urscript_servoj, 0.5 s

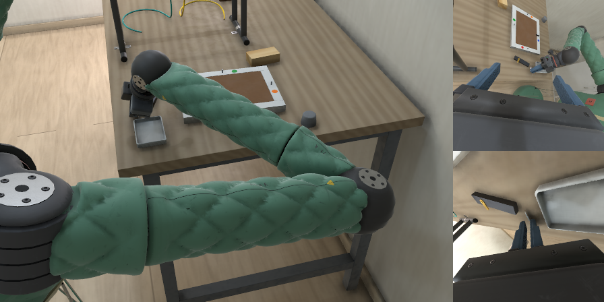R joints 73 33 -78 133 -111 67 142, 522 107 20, 10 58 -80, -65 -57 -50, 9. L joints 42 50 0 128 -75 98 22, 579 298 266, 23 -72 -66, -70 -59 39, 110. Torso joints 482. Camera -35 -704 699, 56 51 -65, 66 -76 -2
servoj([1.2724, 0.5784, -1.3657, 2.3288, -1.9343, 1.1619, 2.4806]) # right
rq_move(235) # right
servoj([0.7335, 0.8674, 0.0028, 2.2325, -1.3021, 1.7057, 0.3824]) # left
rq_move(0) # left
set_torso([0.482])

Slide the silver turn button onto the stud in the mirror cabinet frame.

servoj([1.3176, 0.5413, -1.3614, 2.2930, -1.8311, 1.2474, 2.5255]) # right
rq_move(209) # right
servoj([0.7325, 0.8679, 0.0038, 2.2326, -1.3019, 1.7057, 0.3819]) # left
